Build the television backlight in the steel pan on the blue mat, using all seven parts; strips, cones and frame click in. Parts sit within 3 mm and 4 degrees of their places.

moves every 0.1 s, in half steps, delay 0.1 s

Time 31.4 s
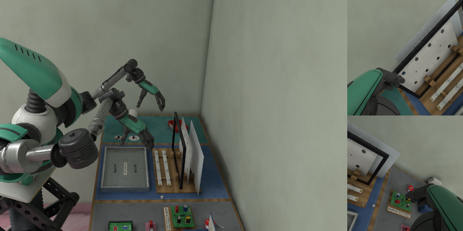C526 R471691563501600500599499486096t515488623i521606624m504606625r487607622l472604602e435650483 L481696661499600500401499514096t515512623i521394624m504394625r487393622l472396602e397703681

hold
R500496500 L498496499
R498486499e496486501 L498486499e503492497
R498474499e492472500 L498472499e503482497
R498462499501500498500e487458501 L498462501501500498500e499468496
R496456499e485454500 L498458501e497460497
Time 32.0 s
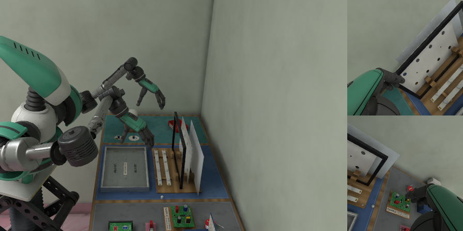C526 R471687563501600500599499486096t515488623i521606624m504606625r487607622l472604602e434647483 L481692661499600500401499515096t515512623i521394624m504394625r487393622l472396602e398701680

R498446499e485446502 L498448499e498450499
R500444500e485446502 L500442500e501444502
R500448500e487450503 L500448500e499448502
R500456500e487454501 L500456500e498454499
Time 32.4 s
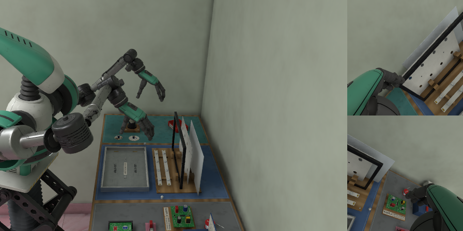C526 R471676564501600500599499486096t515488623i521606624m504606625r487607622l472604602e431636483 L480681661500600500401500515096t515512623i521394624m504394625r487393622l472396602e398690680

R500460500e489456501 L500458500e496458499
R500458500e489454501 L500456500e498456499
R500460500e491456502 L500460500e496458499
R501460498e491456502 L501460498e496458499
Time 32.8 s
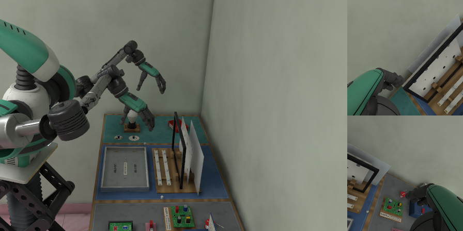C526 R471667564501600500599499486096t515488623i521606624m504606625r487607622l472604602e428626484 L480672661500600500401500515096t515512623i521394624m504394625r487393622l472396602e397680680

R501458498e491456502 L500458500e498456499
R501460498e491458502 L500460500e498458499
R500464500e493462502 L500464500e498462499
R500466500e495464503 L500466500e499464498
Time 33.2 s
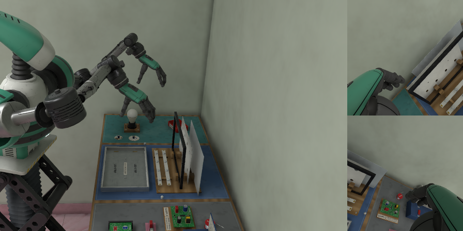C526 R471658563501600500599499486096t515488623i521606624m504606625r487607622l472604602e426617484 L480663661500600500401500515096t515512623i521394624m504394625r487393622l472396602e397671680

R500462500e495460503 L502462501e499460498
R502458501e493456502 L502458501e499456498
R500458500e495456503 L501458498e499458498
R501460498e496458501 L499460498e501460498
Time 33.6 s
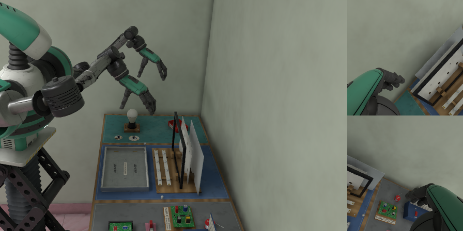C526 R471650564501600500599499486096t515488623i521606624m504606625r487607622l472604602e425608484 L481655661500600500401500515096t515512623i521394624m504394625r487393622l472396602e396662680

R501462498e496458501 L500462500e501460498
R500466500e498462501 L500466500499500502500e501466496
R500472500e500464500 L500472500e500470494
R500484500e500476500 L502484501e500484494
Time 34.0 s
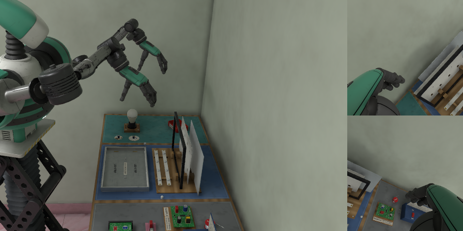C526 R471642563501600500599499486096t515488623i521606624m504606625r487607622l472604602e424600484 L480647661499600500401499515096t515512623i521394624m504394625r487393622l472396602e397654680

hold
R500502500499500502500
hold
hold
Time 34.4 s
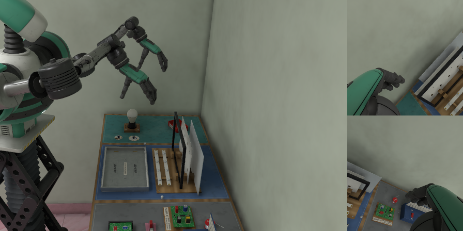C526 R471640563500600500599500486096t515488623i521606624m504606625r487607622l472604602e424597484 L481645661499600500401499515096t515512623i521394624m504394625r487393622l472396602e397652679

hold
B500501500
B497506499
B493514498
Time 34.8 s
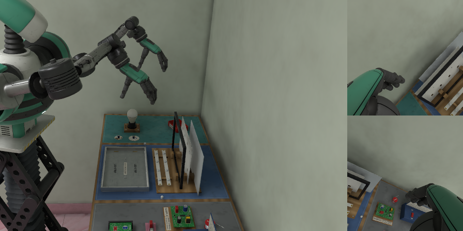C526 R471640564500600500599500486096t515488623i521606624m504606625r487607622l472604602e424597485 L481645661499600500401499515096t515512623i521394624m504394625r487393622l472396602e397652679

B490522496
B487529496
B485534495
B484536495
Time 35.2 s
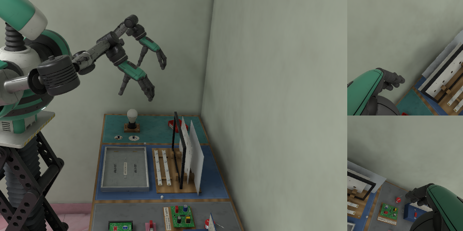C526 R468640573500600500599500485096t515488623i521606624m504606625r487607622l472604602e421597493 L479645670499600501401499516096t515512623i521394624m504394625r487393622l472396602e395652687

B485534495
B486530495
B489525496
B492518497
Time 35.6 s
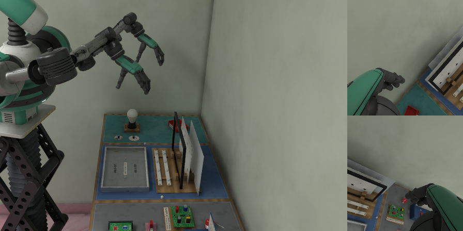C526 R464640588500600499599499483096t515488623i521606624m504606625r487607622l472604602e415597510 L476645686499600500402499517096t515512623i521394624m504394625r487393622l472396602e392652705

B496509499
hold
hold
hold
